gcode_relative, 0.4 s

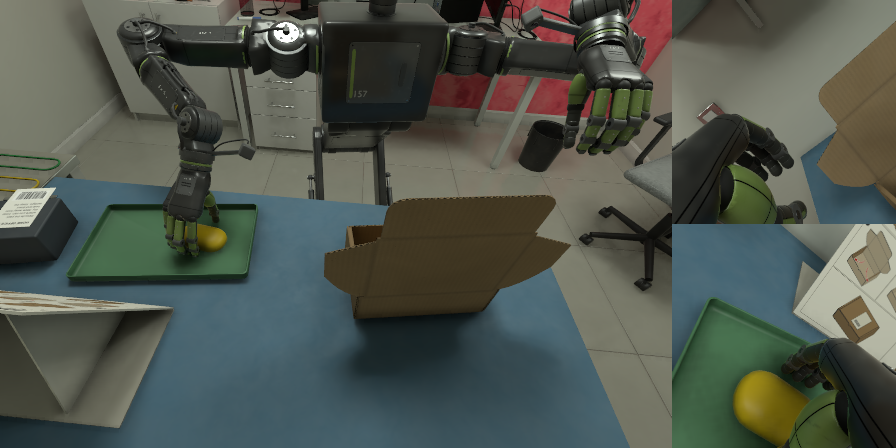R 390 -413 823, 2 -1 -100, 94 -33 2, 83, tips 15 -3 124, 21 96 126, 4 96 125, -13 96 122, -27 96 107. L 492 214 1101, 41 -10 -91, -88 23 -42, 33, tips 15 -23 124, 21 -71 126, 4 -71 126, -13 -72 122, -27 -74 109. Base. Camera 883 -204 1367, -68 10 -73, 10 99 4

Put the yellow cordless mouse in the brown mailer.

T1 G91 G1 X-0.2 Y0.7 Z-2.7 A0.0 B0.0 C0.0 S74.7
T1 M100 (thumb) -0.1 4.9 0.0
T1 M100 (index) 0.0 -3.4 0.0
T1 M100 (middle) -0.3 -5.4 0.0
T1 M100 (ring) 0.0 -4.2 0.0
T1 M100 (little) 0.1 -4.8 2.0
T2 G91 G1 X0.0 Y0.0 Z0.0 A0.0 B0.0 C0.0 S33.1
